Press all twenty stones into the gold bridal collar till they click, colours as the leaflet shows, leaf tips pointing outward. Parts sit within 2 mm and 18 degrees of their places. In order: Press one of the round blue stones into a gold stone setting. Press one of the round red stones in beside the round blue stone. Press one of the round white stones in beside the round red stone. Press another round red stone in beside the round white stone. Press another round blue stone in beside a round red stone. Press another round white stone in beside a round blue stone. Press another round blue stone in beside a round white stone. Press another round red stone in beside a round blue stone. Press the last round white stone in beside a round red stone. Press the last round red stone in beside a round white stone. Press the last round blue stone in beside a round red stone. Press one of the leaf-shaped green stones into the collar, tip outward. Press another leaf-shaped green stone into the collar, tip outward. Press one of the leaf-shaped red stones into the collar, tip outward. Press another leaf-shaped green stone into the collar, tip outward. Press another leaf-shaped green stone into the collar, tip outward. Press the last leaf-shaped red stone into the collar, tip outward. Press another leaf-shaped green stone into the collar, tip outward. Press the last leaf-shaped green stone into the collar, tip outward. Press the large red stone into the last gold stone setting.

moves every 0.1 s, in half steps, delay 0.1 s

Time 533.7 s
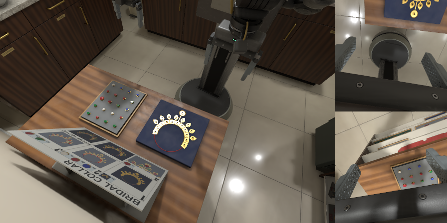C559 R462604428500600500584500446110e451523487 L546589340500600500416500554110e607515355

hold
B505500503
B517500511
B532501522
R496504487 L498506489 B545501532
L498508486 B553502537
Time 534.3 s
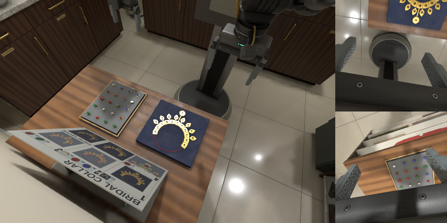C559 R459604415500600499587500450110e447523477 L548589332500600499413500550110e607515349

B555502538
B552502536
B544501529
B530501520
B514500510
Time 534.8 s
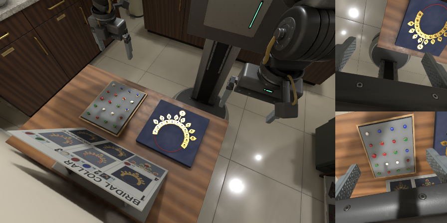C559 R455604373500600500592500461110e435523434 L553590302500600501408500539110e610515328

R501498509 L501496509
hold
R501496509
hold
hold
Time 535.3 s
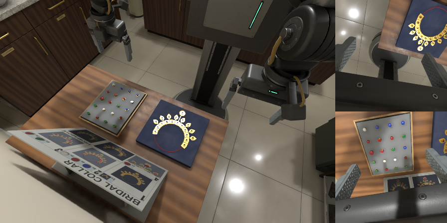C559 R455604372500600500593500462110e433523428 L553589301500600500408500538110e611515326

hold
hold
hold
hold
hold
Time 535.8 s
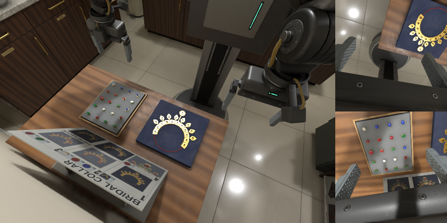C559 R455604372500600500593500462110e433523428 L554589301500600500407500538110e611515326

R498510501500500500494 L507496500
R497522507500498500461 L515490505e516486507
R492544514500496500500 L528480511e530472514
R486566518500494500460 L542474514e542464521
R482588523500492500460 L557464519e558464520
